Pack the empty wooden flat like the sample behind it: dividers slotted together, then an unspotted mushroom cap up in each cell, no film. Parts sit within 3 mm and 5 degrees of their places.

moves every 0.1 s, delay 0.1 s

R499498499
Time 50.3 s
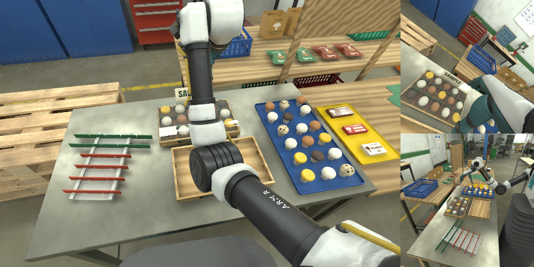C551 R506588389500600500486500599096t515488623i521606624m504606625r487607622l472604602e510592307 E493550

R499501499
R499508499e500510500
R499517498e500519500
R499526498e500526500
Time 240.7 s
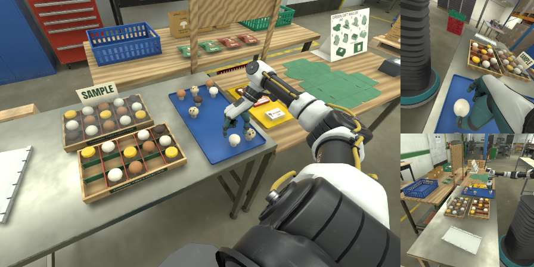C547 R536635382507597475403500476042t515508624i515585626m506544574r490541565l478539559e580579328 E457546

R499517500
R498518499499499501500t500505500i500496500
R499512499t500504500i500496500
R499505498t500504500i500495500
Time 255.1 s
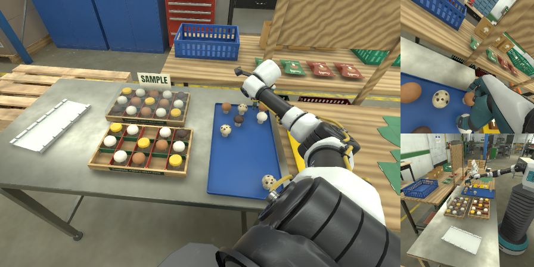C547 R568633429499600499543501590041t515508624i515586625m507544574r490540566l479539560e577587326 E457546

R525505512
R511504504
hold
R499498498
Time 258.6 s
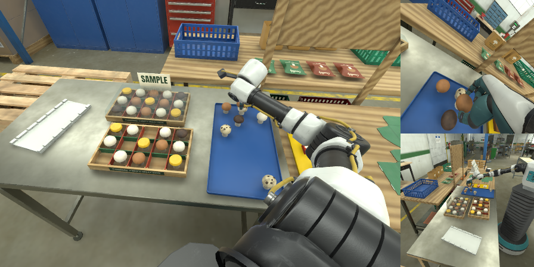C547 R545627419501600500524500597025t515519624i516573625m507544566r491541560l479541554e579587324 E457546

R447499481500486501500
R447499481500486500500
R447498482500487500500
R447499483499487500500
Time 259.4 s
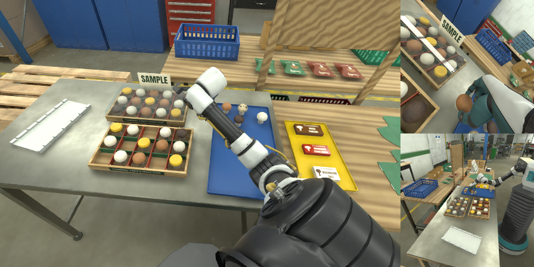C547 R501627404501600500485500599025t515519624i516573625m507544566r491541560l479541554e548612321 E457546

R447499485500486500500
R447498486500486500500
R446498486500487500500
R447498486500487501500
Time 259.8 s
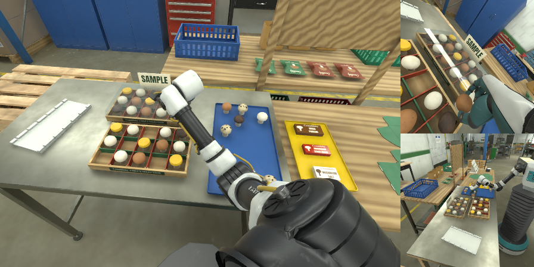C547 R479628399500600499466501594025t515519624i516573625m507544566r491541560l479541554e526617317 E457546

R448498487500489501500
R452498488501492500500
R462498490501495500500
R473498492
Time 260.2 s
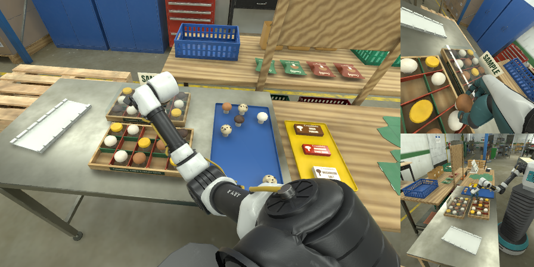C547 R458628394500600500452501588025t515519624i516573625m507544566r491541560l479541554e507615313 E457546

R486498496
hold
Rt502505500i500495500r499501499
hold
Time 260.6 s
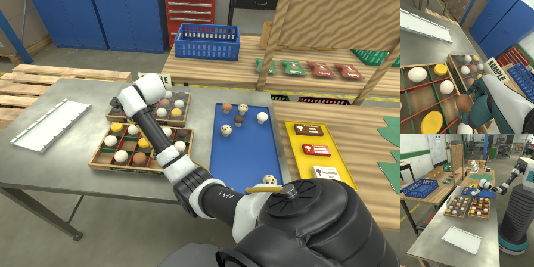C547 R451628392500600500450500587025t515519624i516573625m507544566r491541560l479541554e501614311 E457546

hold
hold
hold
hold
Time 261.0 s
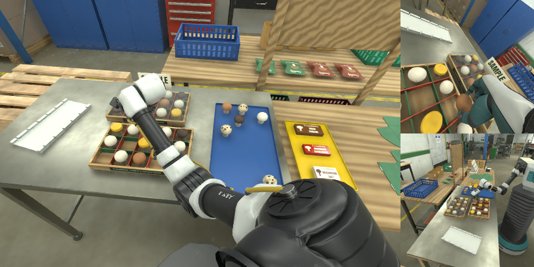C547 R451628392500600500450500587025t516519625i515573626m507544566r490542559l479541554e501614311 E457546

Rt499505499
R501499499
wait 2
R500498499
hold
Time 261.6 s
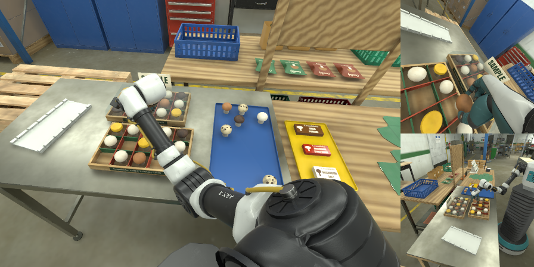C547 R451628392500600500450500587025t515519624i515573626m507544566r490542559l479541554e501614311 E457546

R500499499
R500507499
R500517498
R500525498
R500527498500499500500
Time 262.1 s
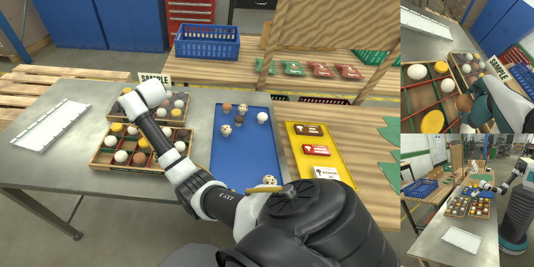C547 R451633392500600500450500587025t515519624i515573626m507544566r490542559l479541554e502615310 E457546

R500522498
R500515499
R500506499
hold
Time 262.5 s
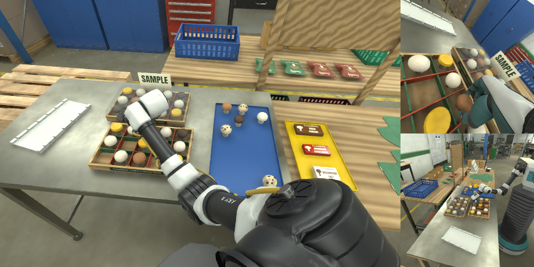C547 R451642392500600500449500586025t515519624i515573626m507544566r490542559l479541554e504617308 E457546

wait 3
R500500498t500503500i500497500
Rt500499500i500500501
R500499498t500498500i500502500
R500496499t500496500i500504500
R500486499t500489500i500511499m500500502r500500502l500499501
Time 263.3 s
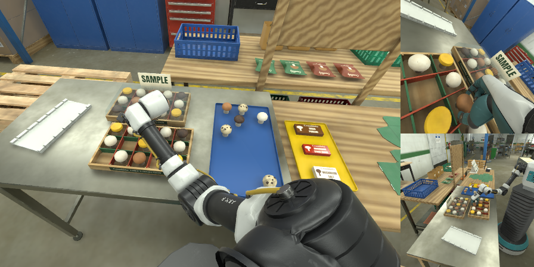C547 R451642392500600500449500586027t515517624i515575626m507544566r490542559l479541554e504618308 E457546

R502474500500501500500i500512499m500500505l500500503
R516470507500504500500t500494500i500508499m500500506
R532473515500507500500i500502500m500500505r500500502l500500503
R544483520500512500500r500500502
